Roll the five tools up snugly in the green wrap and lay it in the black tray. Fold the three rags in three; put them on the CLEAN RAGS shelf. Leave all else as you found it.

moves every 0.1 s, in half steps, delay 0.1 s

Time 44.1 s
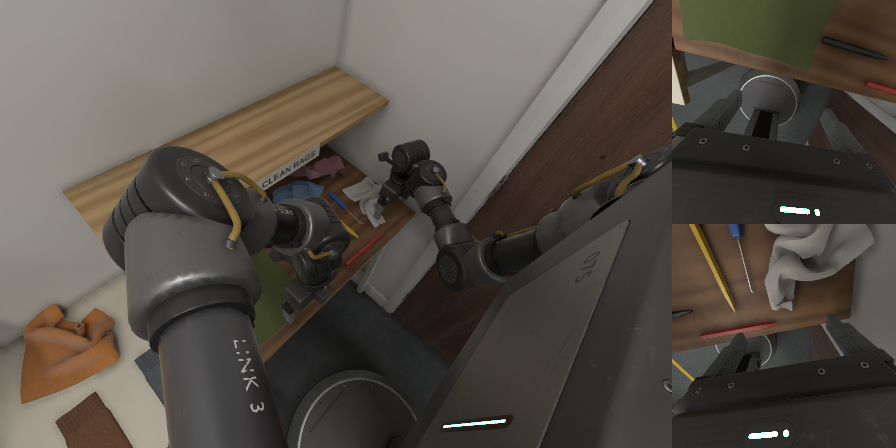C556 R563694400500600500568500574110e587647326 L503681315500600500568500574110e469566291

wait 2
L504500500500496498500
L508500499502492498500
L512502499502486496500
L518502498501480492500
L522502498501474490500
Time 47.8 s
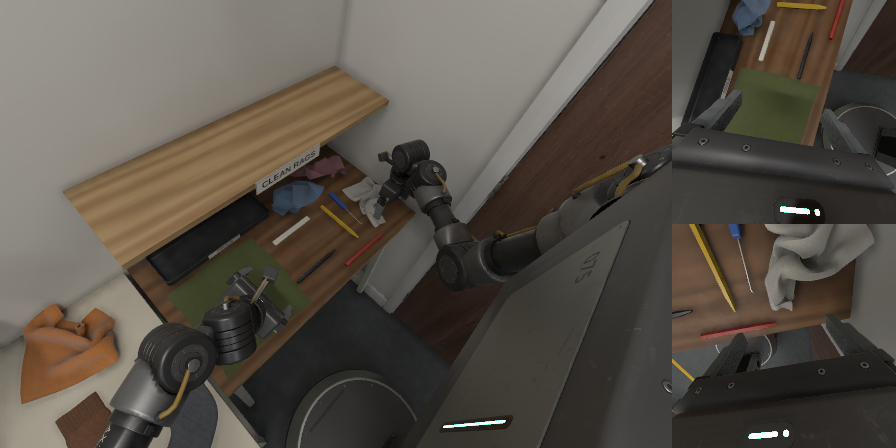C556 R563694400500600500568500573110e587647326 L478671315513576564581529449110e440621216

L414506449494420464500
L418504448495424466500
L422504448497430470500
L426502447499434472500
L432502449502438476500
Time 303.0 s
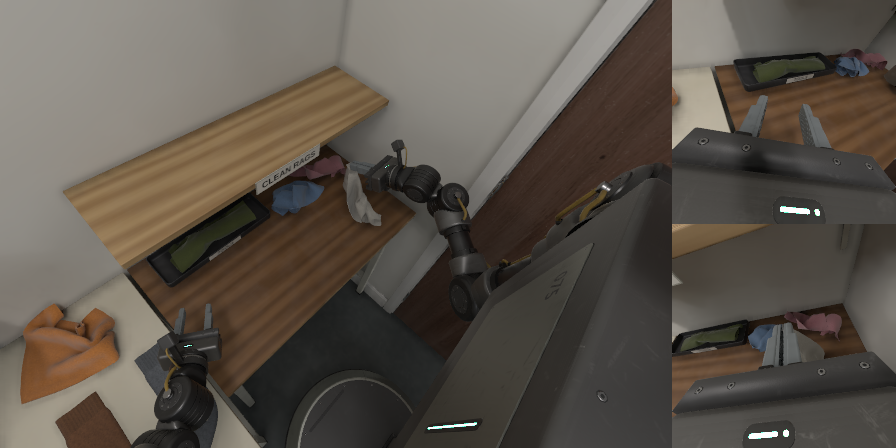C556 R529663411427536558563502578002e597659314 L440689311480537591598500522045e431619211

R473428453514482519500e503502488 L527494509502518502500e498498498
R467434449512480517500 L529496509502518502500
R460442444510478515500 L529496509502518500500
R454450440507476511500 L529496511502518500503
R452456441505474510500 L529498511502518500500
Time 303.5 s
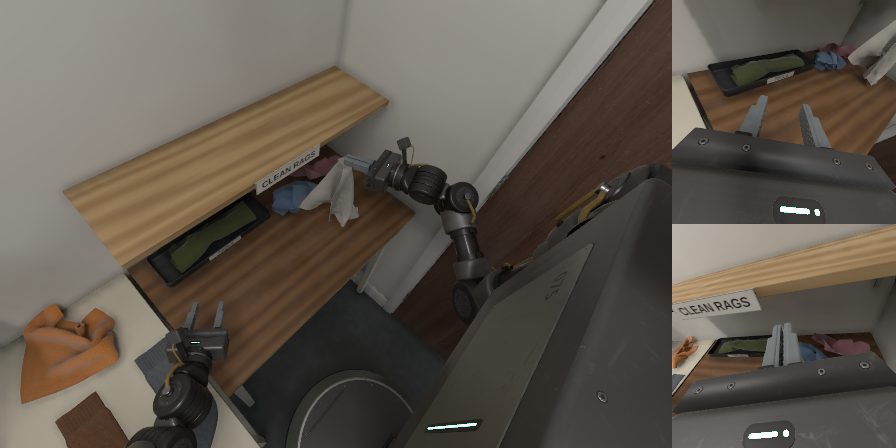C556 R519645396413519546547501588002e598660312 L448688314496536593600500505045e430617212

R450458441503474510500 L529496513502516500500
R447458439501474510500 L531496513502518500500
R447458439501474510500e484496518 L531496513502518500500
R447458437503472510500e480496518 L531496511504518500500
R447460437503472510500e478496518 L531498511504518500500
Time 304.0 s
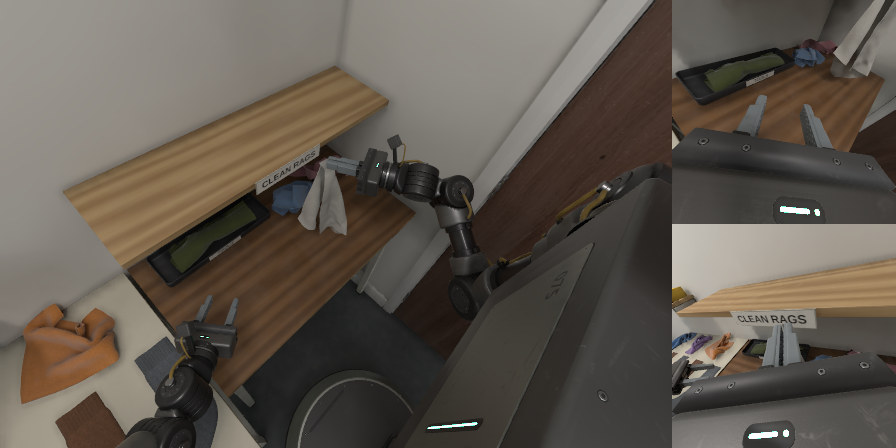C556 R508636383405511528528502596002e597659315 L455687316508534594600500491048e430617215

R449458437503474510500e476496521 L531498511502518500500
R449460439503474508500e474496521 L529498513502518500500e501502508
R449460439503474508500e470494521 L529496513502518500500e502504504
R456464446501476508500e470492519 L527498509502516500500e504504504
R463468456501480508500e474494517 L523498508502512500503e503502506
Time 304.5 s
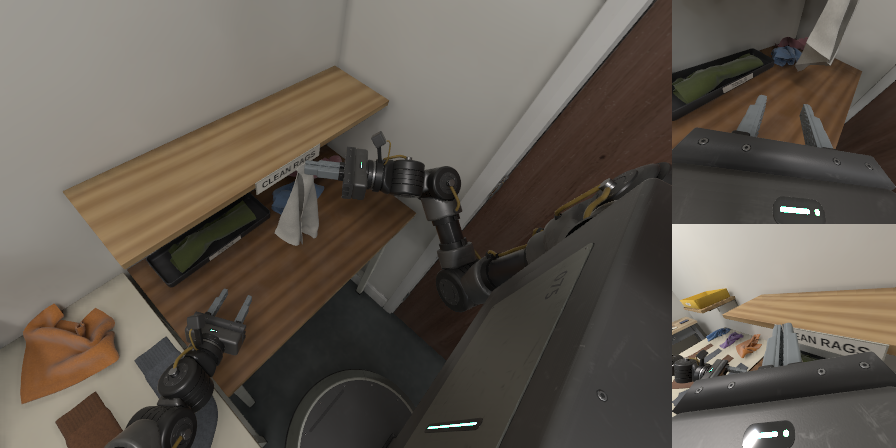C556 R493625366400503504504501600002e588658321 L463687320524531592597500474048e431617218

R472478467501486506500e488496515 L517498506500510500500e502502504
R482486478500490504500e497496514 L513498505500506500500e500500504
R493492489e503498510
R498496496 L504500500500502500500
hold
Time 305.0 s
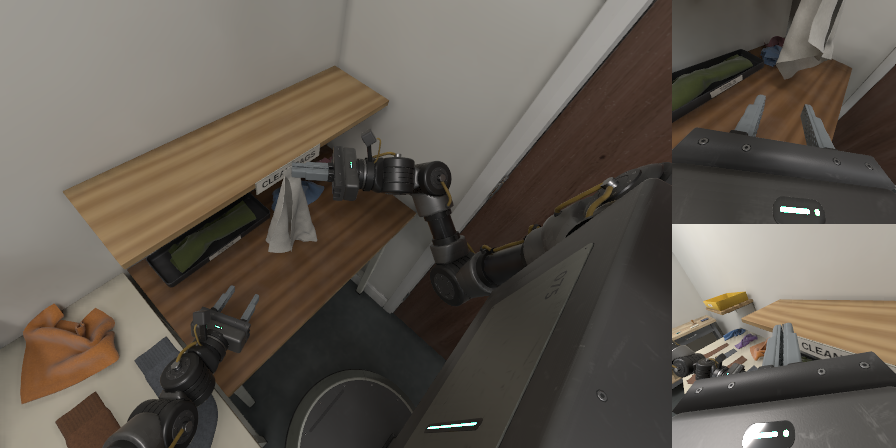C556 R489621361400500496496501600002e587657323 L466686321528531591595500470051e431617219

hold
hold
hold
L500500500
hold
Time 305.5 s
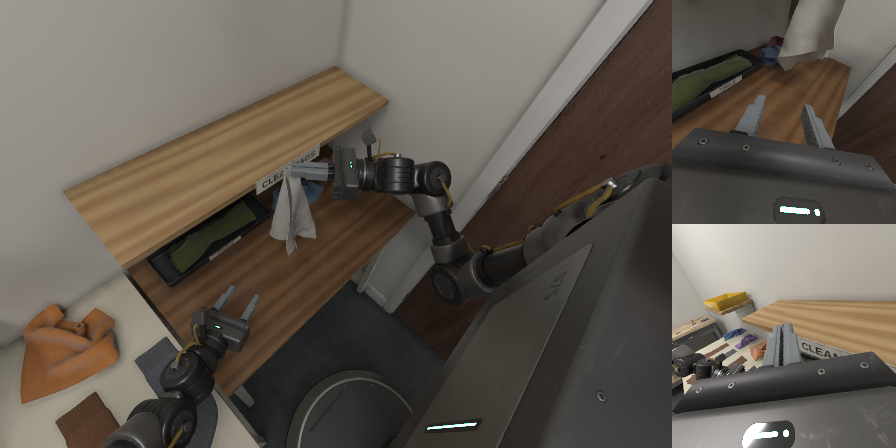C556 R489621361400500497497501600002e587657323 L466686320529531590595500469051e431617219

hold
hold
hold
hold
hold
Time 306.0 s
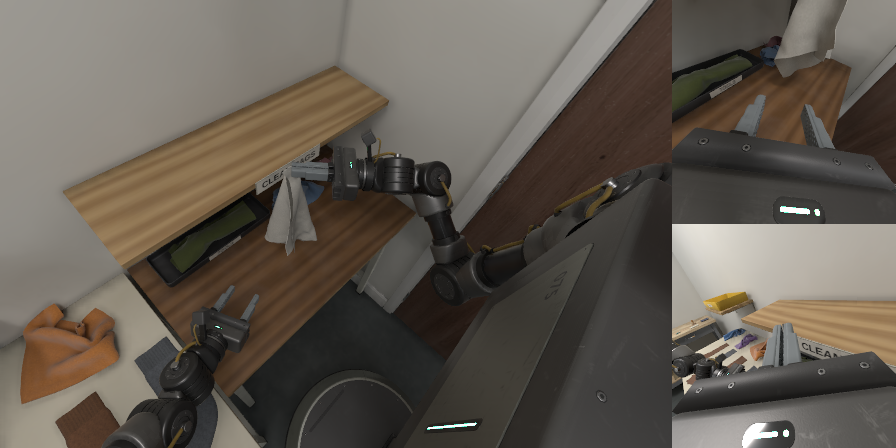C556 R489621361400500497497501600002e587657323 L466686320529531591595500469051e431617219

hold
hold
hold
hold
hold
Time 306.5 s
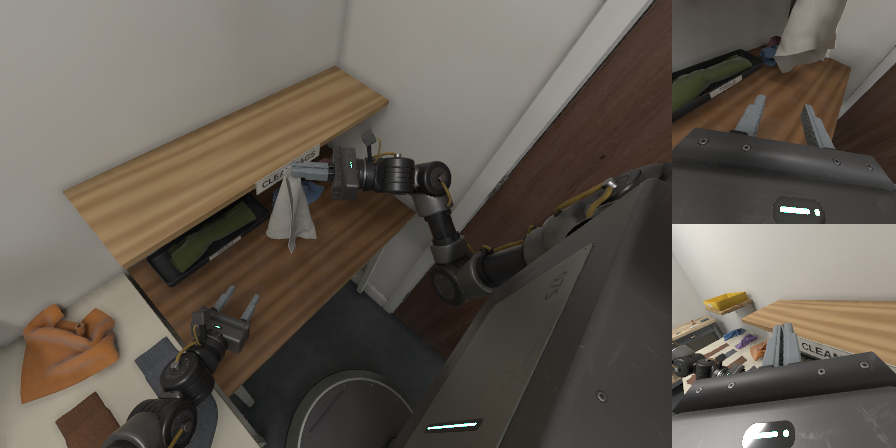C556 R489621361400500497497501600002e587657323 L466686320529531591595500469051e431617219

hold
hold
hold
hold
hold
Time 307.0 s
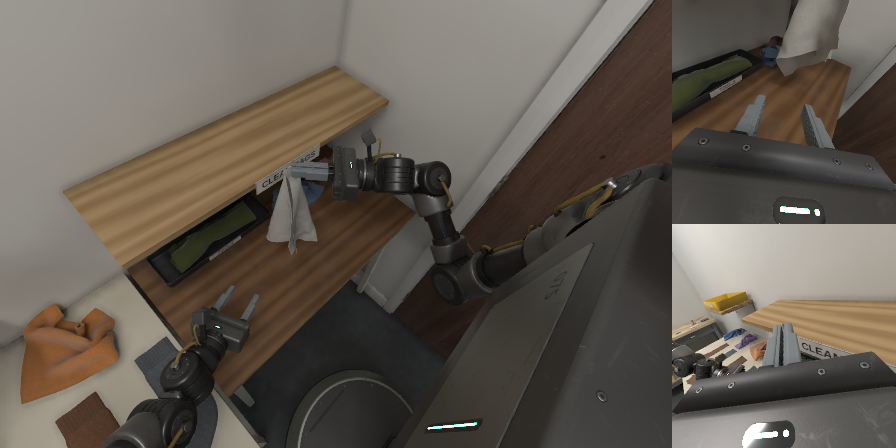C556 R489621361400500497497501600002e587657323 L466686320529531591595500469051e431617219

hold
hold
hold
hold
hold
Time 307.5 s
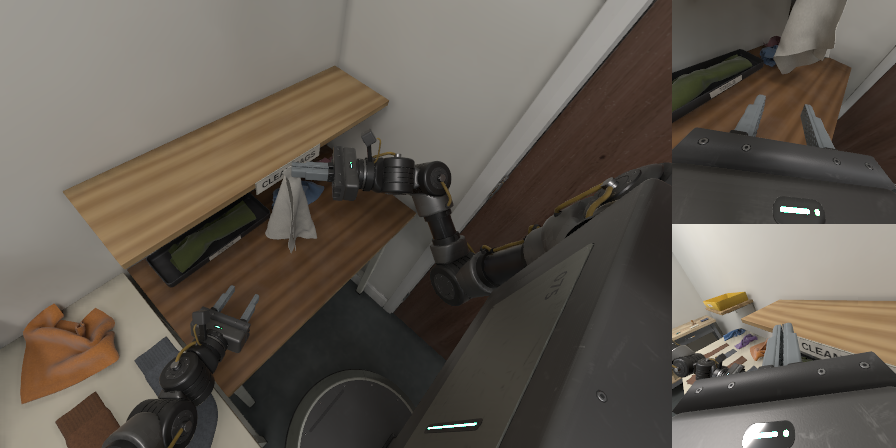C556 R489621361400500497497501600002e587657323 L466686320529531591595500469051e431617219

hold
hold
hold
hold
hold
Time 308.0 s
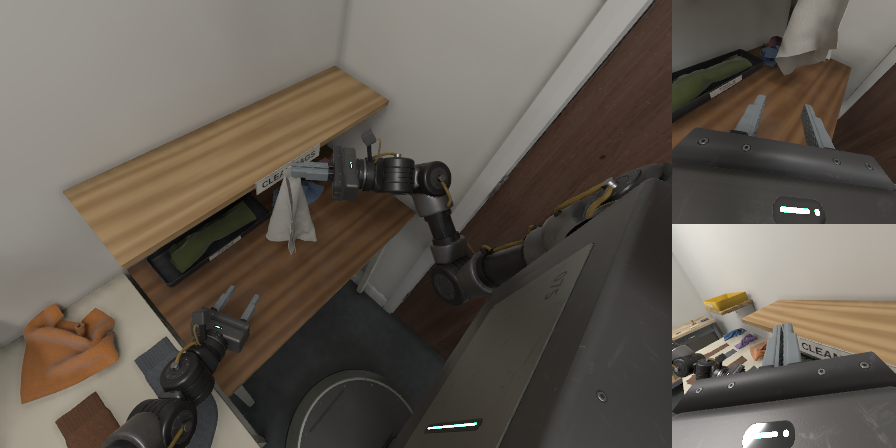C556 R489621361400500497497501600002e587657323 L466686320529531591595500469051e431617219

hold
hold
hold
hold
hold
hold
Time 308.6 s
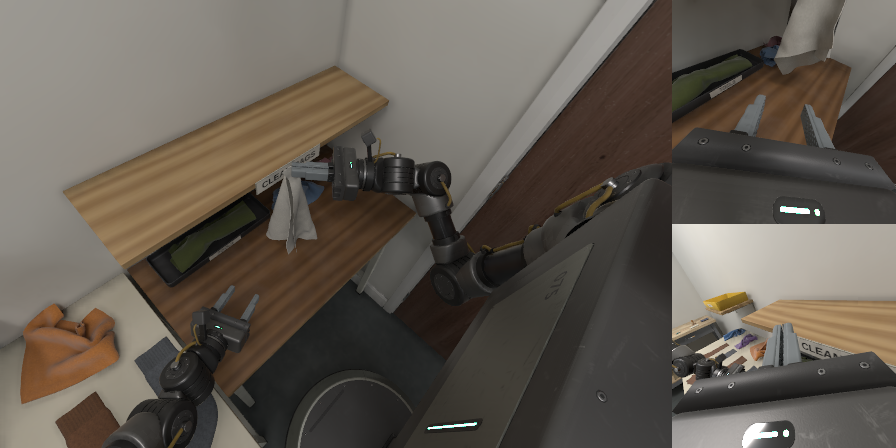C556 R489621361400500497497501600002e587657323 L466686320529531591595500469051e431617219

hold
hold
hold
hold
hold
hold
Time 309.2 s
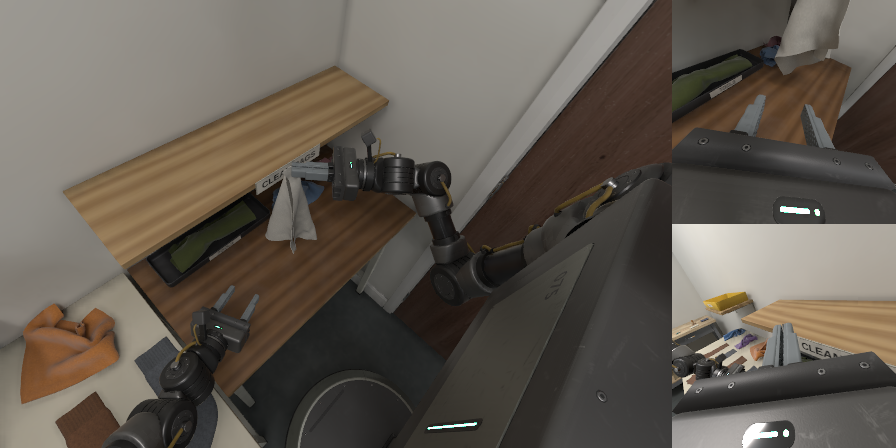C556 R489621361400500497497501600002e587657323 L466686320529531591595500469051e431617219

hold
hold
hold
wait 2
L510494503502494500497
L521488506504490500500
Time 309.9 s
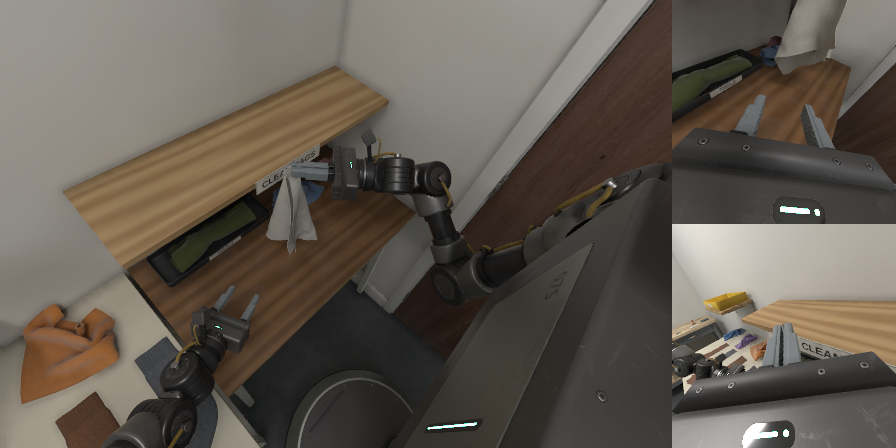C556 R489621361400500497497501600002e587657323 L466686320529531591595500469051e431617219

L537480508506482499492
L545474511506478499490
L552470513506476499500
L550470515508474499496
L548472519508474499500e544546516
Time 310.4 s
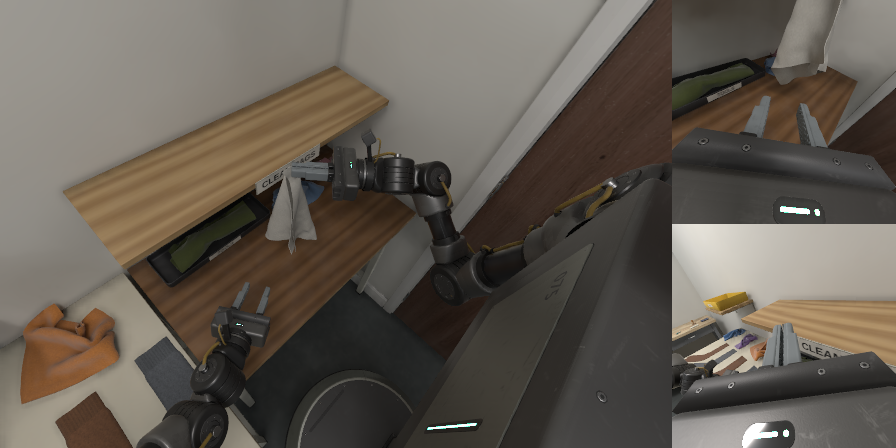C556 R489621361400500497497501600002e587657323 L475681323515527595599501484038e435623218

L549474525508474499500e551550525
L544476534508476499500e558550532
L540482538508476499497e564552536
L532484539506478499500
L526488534506482499500
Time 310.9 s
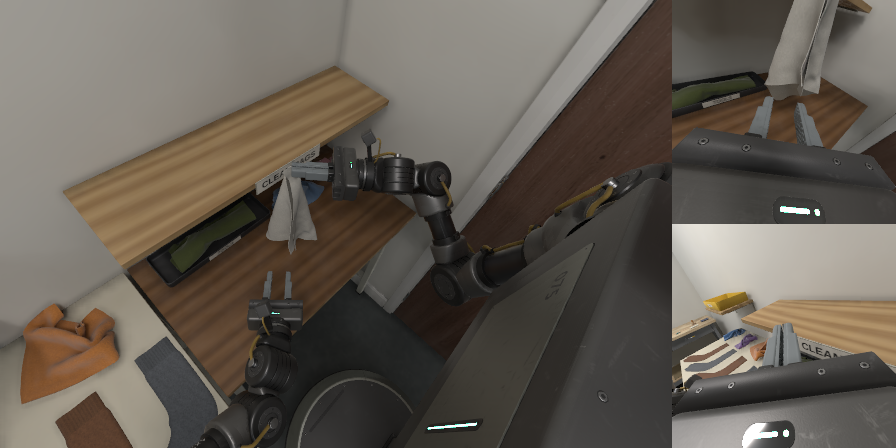C556 R489621361400500497497501600002e587657323 L487675331493520598600500507031e451637226

L519490526504486502500
L512494517504492502500
L507498509502496500500
hold
hold
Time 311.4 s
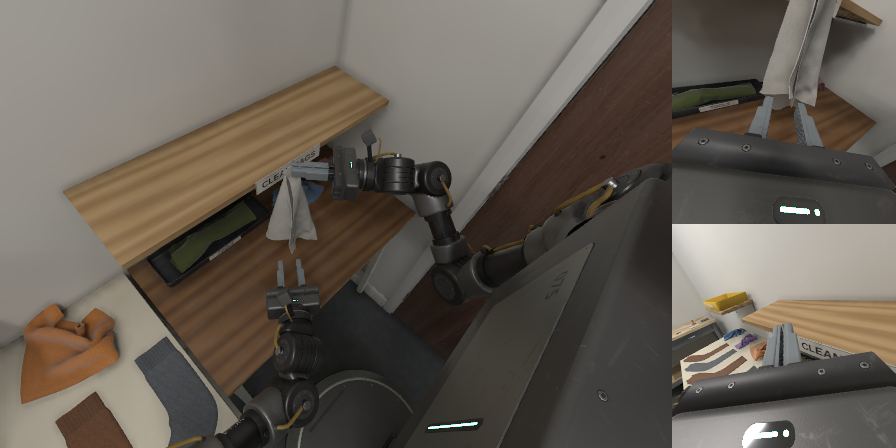C556 R489621361400500497497501600002e587657323 L491673336484517597599500516031e458641229

hold
L499500512
L498502524500500500497
L499502532
L499504532
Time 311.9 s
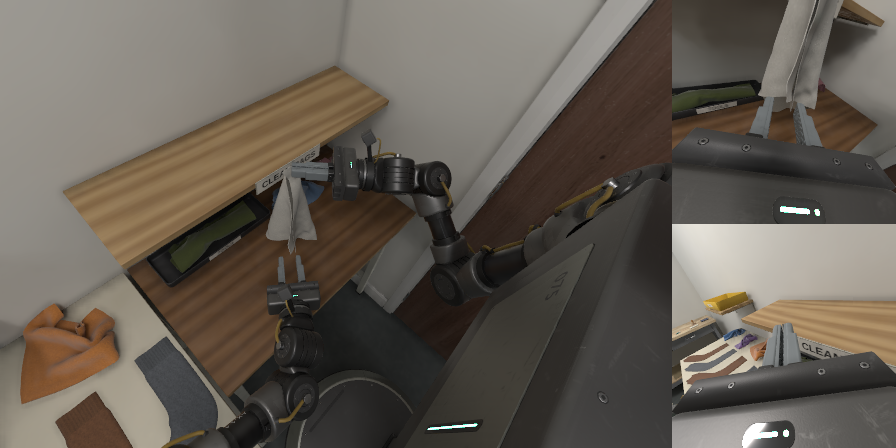C556 R489621361400500497497501600002e587657323 L490673339484517597599500516028e458641231

L499504532
L499502530e507494527
L500502518
hold
L500500500
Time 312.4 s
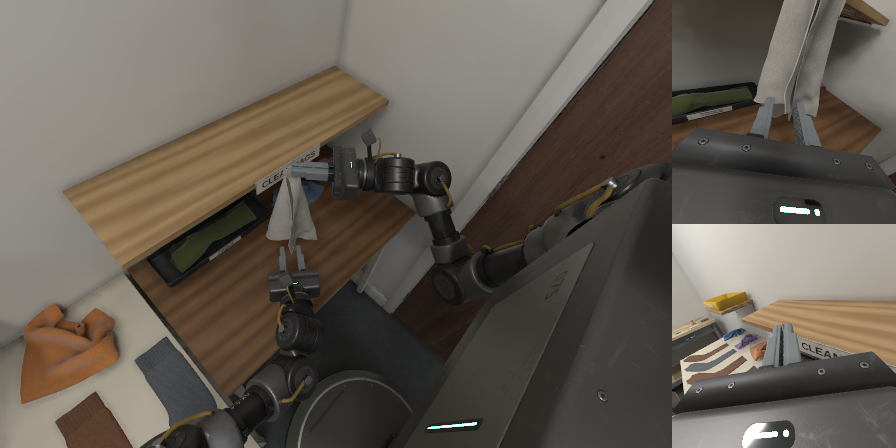C556 R489621361400500497497501600002e587657323 L490674346484517597599500516028e460640237

hold
hold
L500500500500500500472
hold
hold
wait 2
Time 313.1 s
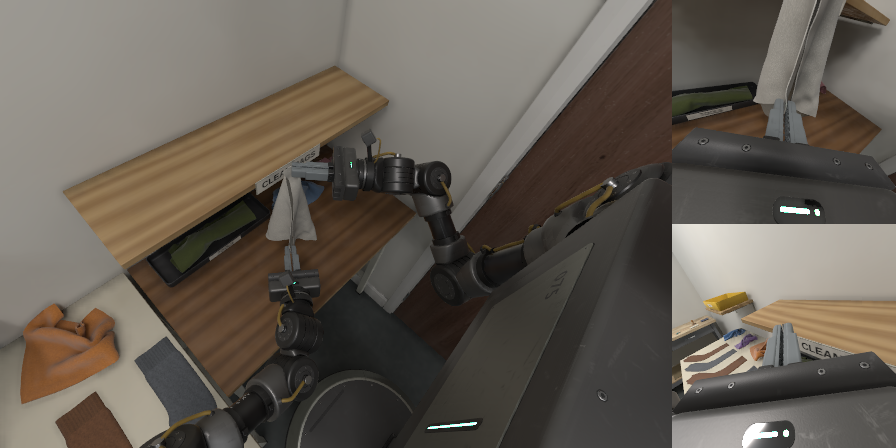C556 R489621361400500497497501600002e587657323 L490674346484517597599500516002e460640237

hold
hold
hold
hold
hold
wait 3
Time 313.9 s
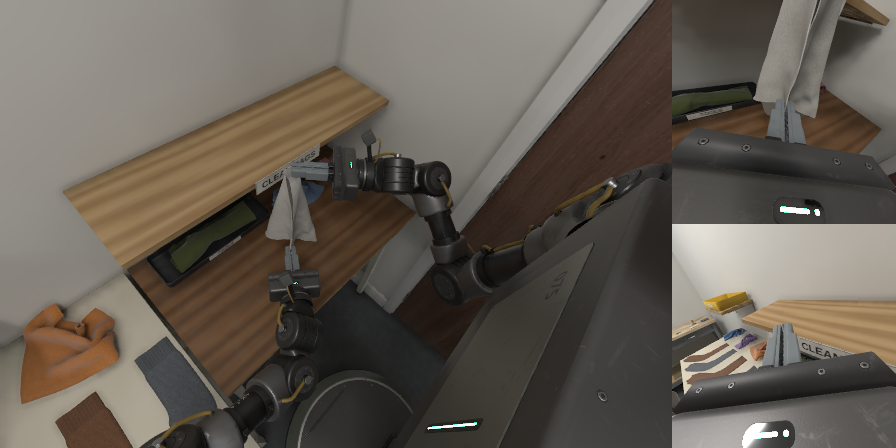C556 R489621361400500497497501600002e587657323 L490674346484517597599500516002e460640237

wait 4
R500504500 L491496493
R498508500502498500500 L480492486500502500500
R498516500 L468488479502504500500
R496520500 L457486472
R496522500500498500500 L455484468502504502500e455476468
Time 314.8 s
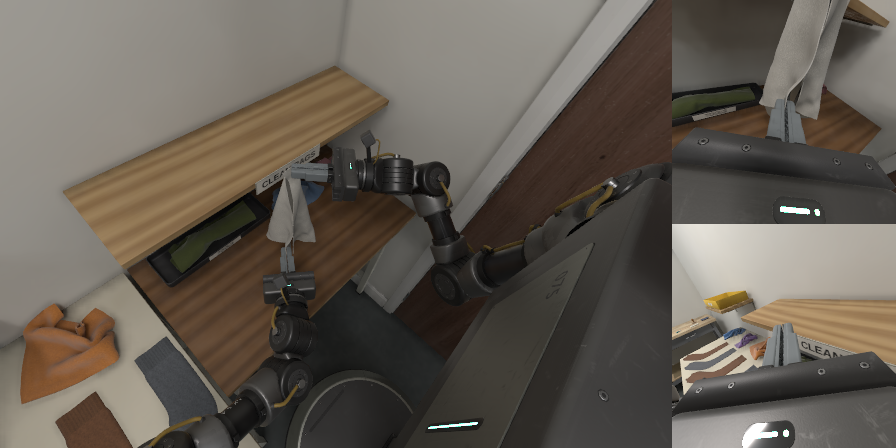C556 R489623361400500496496500600002e587657323 L487673343485517597599500515002e456639234

R496522500 L455482468502504502500e453472469
R498526502500498500500 L455480470504506500500e455472468
R496528502500498498500 L455482470504506500500e458472464
R494532503500496498500 L455478470e460470466
R494536503 L455476472502504502500
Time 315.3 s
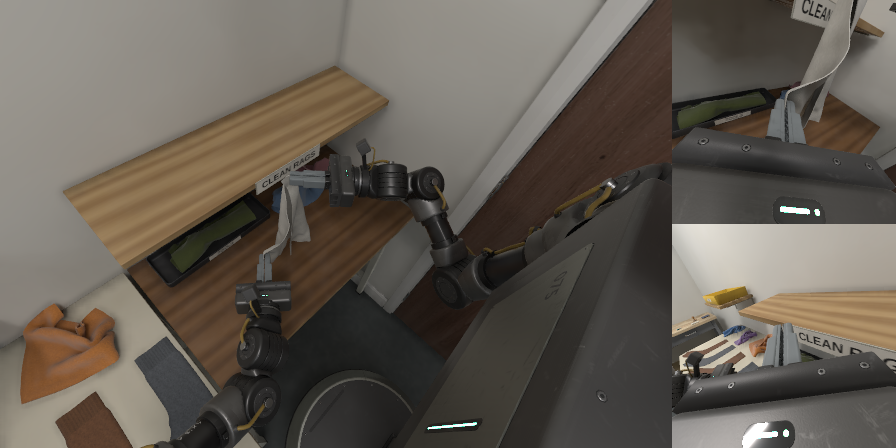C556 R488629362400500494494500600002e588657322 L475668336489515598599500511002e445632225

R494538505502498498500 L455472476504506500500
R494536505502498498500 L456470478506506499500
R494534503 L458466480506506499500
R494532503500498498500 L458464482506506501500
R496526502 L458460484506506501500
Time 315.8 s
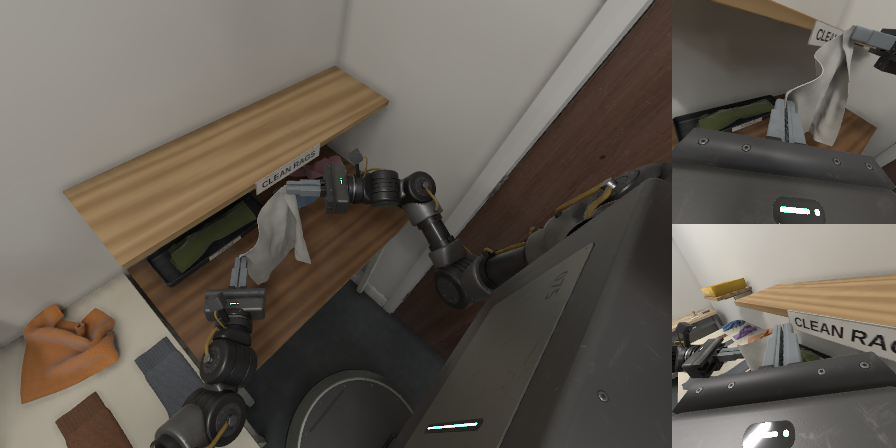C556 R486639362400501492492500600002e589657321 L463661329494511599600500507002e434622216

R496522502 L460460484506506501500e467458477
R498520502500500498500 L460458484506506499500
R498518500 L460460486506508499500
R498516500500498498500 L465466488506506499500
R498514500500498498500 L469470489504504502500
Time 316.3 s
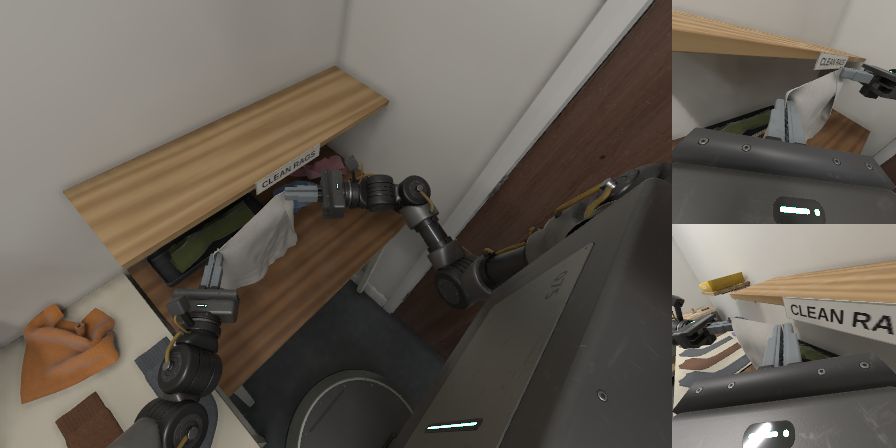C556 R485644363400503491491500600002e589657321 L453651325499506600600500501002e427613210

R498510502 L477478490504504502500
R500508504 L483484494
L489492495
R502500504
hold
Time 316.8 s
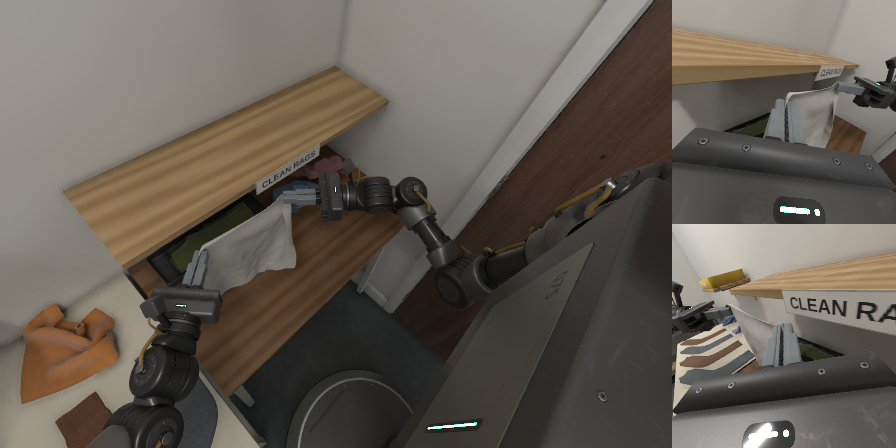C556 R485647363401503490490500599002e589657322 L449646324502504600600500498002e426610207

hold
hold
hold
hold
hold
